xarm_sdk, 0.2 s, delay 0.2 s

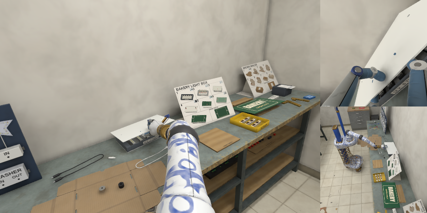R 834 -325 115, 99 7 -16, -16 -2 -99, 75, tips 0 19 119, 48 33 147, -48 33 148. Base. Camera -41 61 594, 81 -45 -36, -52 -85 -10
arm.set_servo_cartesian([833.7, -324.7, 115.2, -99.0, -0.4, -86.1])
arm.set_gripper_position(446)
arm.move_thumb(0.0, 18.8, 118.8)
arm.move_index(48.1, 33.3, 146.9)
arm.move_middle(-48.3, 33.1, 147.7)
base.move(0.0, 0.0, 0.0)

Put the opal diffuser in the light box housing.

arm.set_servo_cartesian([835.9, -324.8, 105.7, -98.7, -0.4, -86.1])
arm.set_gripper_position(357)
arm.move_thumb(0.0, 35.9, 79.4)
arm.move_index(38.5, 2.4, 144.9)
arm.move_middle(-37.7, 1.8, 145.9)
